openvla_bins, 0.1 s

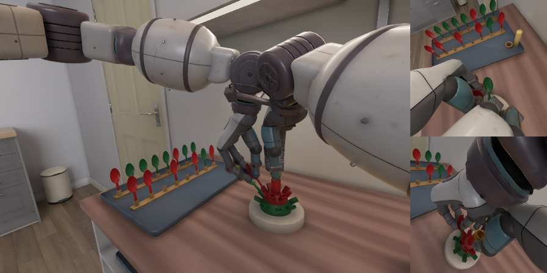R 167 76 481, 6 97 23, 32 -24 92, 24, tips 18 35 153, 33 78 154, 8 79 154. L 122 93 515, 46 88 10, 75 -32 -58, 0, tips 22 -52 151, 36 -69 156, 10 -70 155. Base. Camera 323, -7 -97 -23

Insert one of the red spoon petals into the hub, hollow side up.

128 128 128 128 128 128 83 129 126 128 128 129 128 129 129 128 127 128 128 128 128 128 44 127 134 128 127 126 126 128 126 128 128 128 128
